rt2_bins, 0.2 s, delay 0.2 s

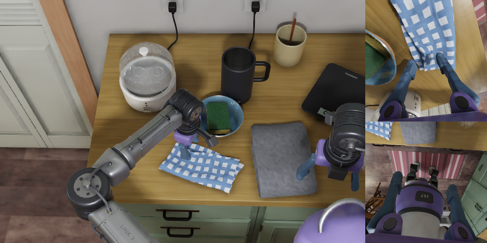R 374 46 302, 0 0 -100, 0 -100 0, 100. L 511 397 61, 0 0 -100, -99 16 0, 45. Camera -104 201 1228, 50 17 -85, 24 -97 -5

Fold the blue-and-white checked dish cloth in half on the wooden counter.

0 128 128 128 128 128 128 0 125 124 134 128 128 154 119
